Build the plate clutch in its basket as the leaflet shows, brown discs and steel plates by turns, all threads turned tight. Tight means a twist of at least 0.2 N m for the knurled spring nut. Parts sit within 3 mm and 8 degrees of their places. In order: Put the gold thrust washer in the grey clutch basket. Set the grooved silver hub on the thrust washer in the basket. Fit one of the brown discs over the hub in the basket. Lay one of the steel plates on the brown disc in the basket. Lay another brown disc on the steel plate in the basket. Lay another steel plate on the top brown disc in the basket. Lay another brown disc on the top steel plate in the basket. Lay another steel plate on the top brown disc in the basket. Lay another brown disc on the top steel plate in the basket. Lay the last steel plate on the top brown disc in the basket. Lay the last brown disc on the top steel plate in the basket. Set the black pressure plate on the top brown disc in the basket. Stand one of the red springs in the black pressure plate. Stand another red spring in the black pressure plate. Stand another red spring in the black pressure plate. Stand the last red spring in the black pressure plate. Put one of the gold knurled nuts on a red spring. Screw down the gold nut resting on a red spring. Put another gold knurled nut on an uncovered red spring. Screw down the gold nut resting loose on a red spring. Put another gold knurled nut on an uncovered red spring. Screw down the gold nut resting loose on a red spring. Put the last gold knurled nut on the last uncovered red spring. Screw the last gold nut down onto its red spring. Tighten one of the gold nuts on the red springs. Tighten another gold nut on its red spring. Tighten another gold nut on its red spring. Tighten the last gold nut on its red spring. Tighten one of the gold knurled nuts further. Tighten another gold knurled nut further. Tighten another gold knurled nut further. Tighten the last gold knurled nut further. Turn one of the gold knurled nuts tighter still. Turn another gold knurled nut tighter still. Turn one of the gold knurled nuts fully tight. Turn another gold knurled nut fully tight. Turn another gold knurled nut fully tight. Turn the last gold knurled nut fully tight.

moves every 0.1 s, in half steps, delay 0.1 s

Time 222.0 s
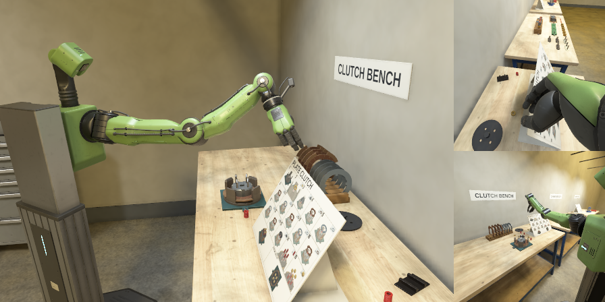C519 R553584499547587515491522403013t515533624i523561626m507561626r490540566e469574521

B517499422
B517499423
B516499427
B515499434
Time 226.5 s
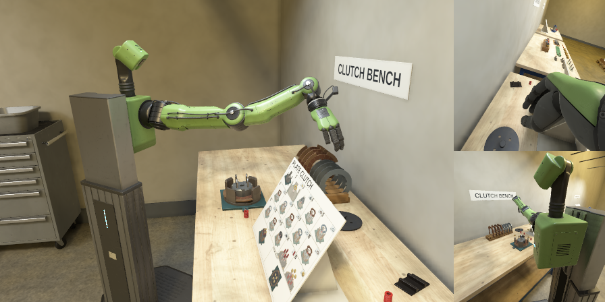C519 R590590514530595499497500400013t515533624i523561626m507561626r490540566e507570554

R500498506 B500500546
R502498510 B500500553
B500500548
B500500534
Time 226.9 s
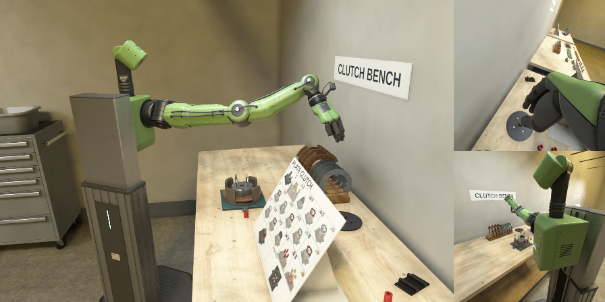C519 R598590543530595503510500400013t515533624i523561626m507561626r490540566e510570568

hold
R497500491
hold
hold
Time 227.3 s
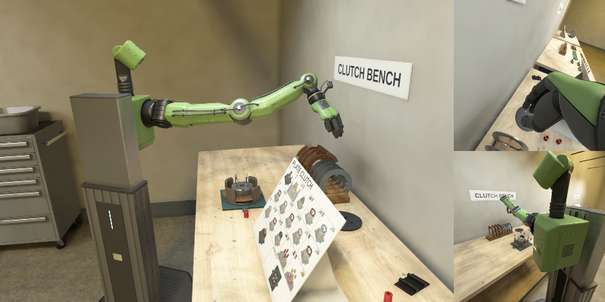C519 R600590551530595504514499401013t515533624i523561626m507561626r490540566e512570576

R500498502
hold
hold
hold
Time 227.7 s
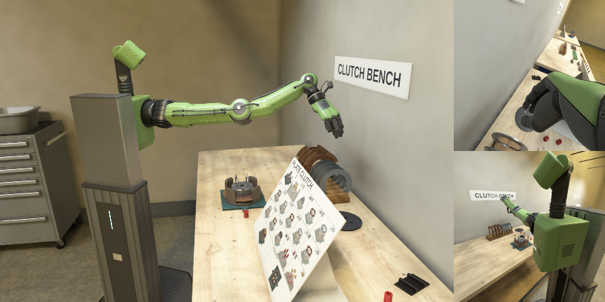C519 R600590550530595504514500401013t515533624i523561626m507561626r490540566e512570575

R500506500
R500518502e500518500
R500534502e500536500
R498548500e500546500
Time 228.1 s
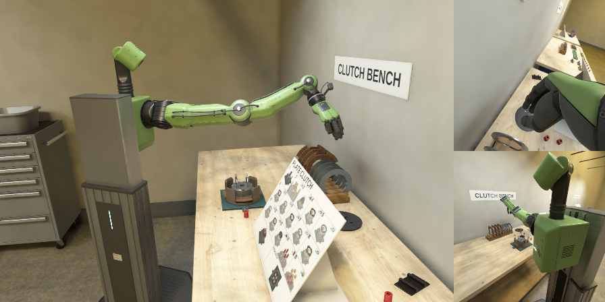C519 R600593550530595504514500401013t515533624i523561626m507561626r490540566e512571576

R498556500e500548502
R498554500e500548502
R498548502e500546500
R498546502e500546500
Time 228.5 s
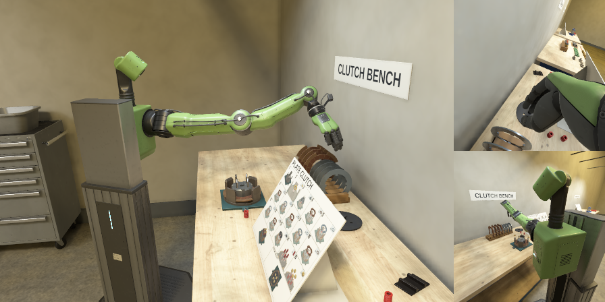C519 R600604550529596504514500401013t515533624i523561626m507561626r490540566e512582576

R498544500e500546500
R498544500e500546500
R498536500e500544498
R498524502e500532498
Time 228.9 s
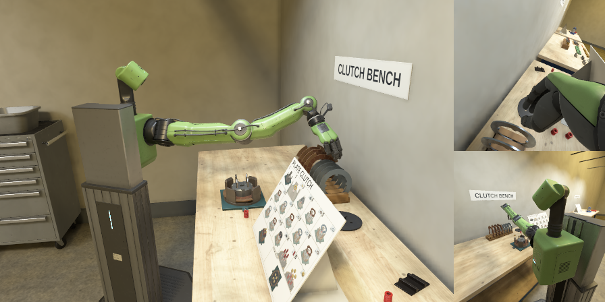C519 R600613550530595504514500401013t515533624i523561626m507561626r490540566e512592576

R498508500
hold
hold
hold
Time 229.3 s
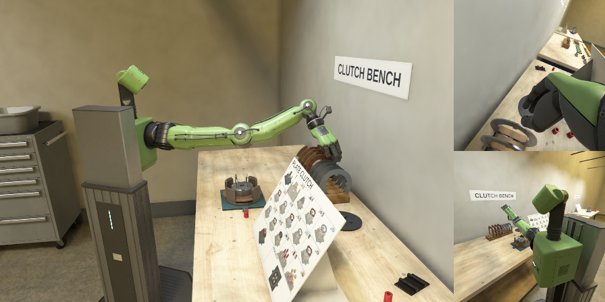C519 R600615550530595504514500401013t515533624i523561626m507561626r490540566e512596575

R501518504500500502500
R503536509499502504500
R503542507499502506500
R504536503
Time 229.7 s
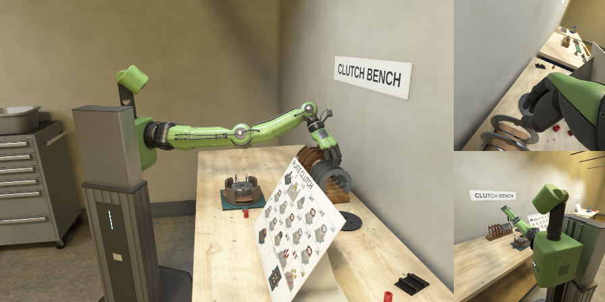C519 R600620551528596503513500401013t515533624i523561626m507561626r490540566e512596577

R502520500
hold
hold
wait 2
R502510502
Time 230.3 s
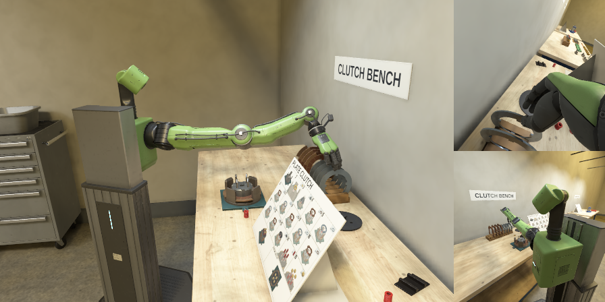C519 R601624551527596503513500401013t515533624i523561626m507561626r490540566e512597578

R504520503500498502500
R504524503
R502522502500498502500
R502512502
